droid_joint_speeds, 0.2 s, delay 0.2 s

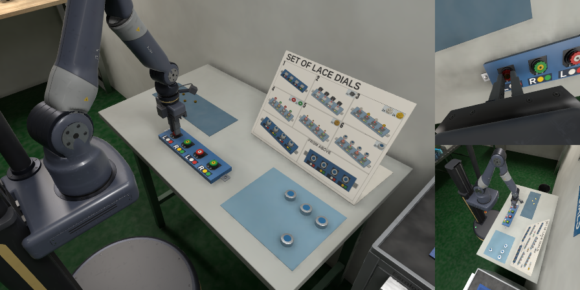R joints -14 41 111 1 28 13, 398 87 41, 0 1 -100, 1 -100 -1, 15. Torso joints 525. Base. Camera -6 -703 710, 45 61 -65, 77 -63 -6

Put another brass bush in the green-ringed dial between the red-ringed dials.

[-0.01, -0.12, 0.00, 0.00, 0.12, 0.01, 0.79, 0.000, 0.000, 0.000, 0.00]
